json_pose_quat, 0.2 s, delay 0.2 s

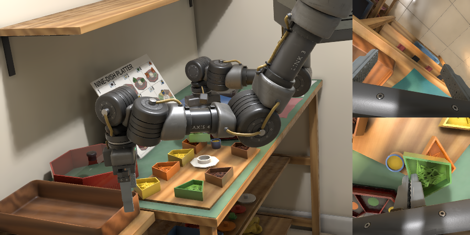R 338 -396 70, 0 1 -100, 97 23 0, 2. L 545 217 156, 0 0 -100, 0 100 0, 110. Base. Camera 412 1339 695, 1 -95 -31, -99 2 -10
{"right": {"position": [0.338, -0.396, 0.070], "rotation": [0.003, -0.619, -0.786, -0.003], "gripper": 0.002}, "left": {"position": [0.545, 0.217, 0.156], "rotation": [0.000, 0.000, 1.000, 0.000], "gripper": 0.110}, "base": [0.000, 0.000, 0.000]}

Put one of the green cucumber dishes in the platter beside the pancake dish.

{"right": {"position": [0.350, -0.470, 0.071], "rotation": [-0.002, -0.502, -0.865, -0.001], "gripper": 0.000}, "left": {"position": [0.545, 0.218, 0.156]}}
